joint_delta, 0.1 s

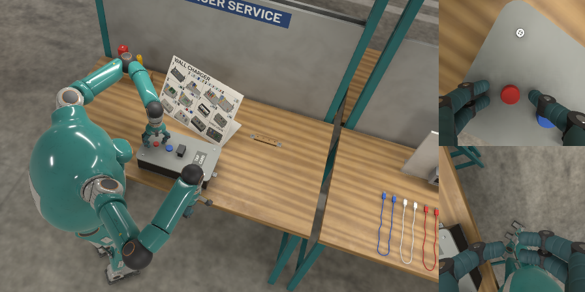R joints 74 112 -39 119 -59 104 1, 291 -396 318, 1 0 -100, -83 -56 -1, 15, tips 0 -17 129, 12 15 130, -12 15 130. L joints 90 47 -72 122 -90 89 78, 335 69 113, -1 1 -100, 97 -26 -1, 51, tips 0 31 145, 12 -37 146, -12 -37 146. Torso joints 481. Base. Camera -43 -1037 1737, 32 49 -81, 89 -45 8

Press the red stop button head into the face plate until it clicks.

R500501500501501500500499t500500500i500500500m500500500 L517508517499528513497463t500477492i500522496m500522496
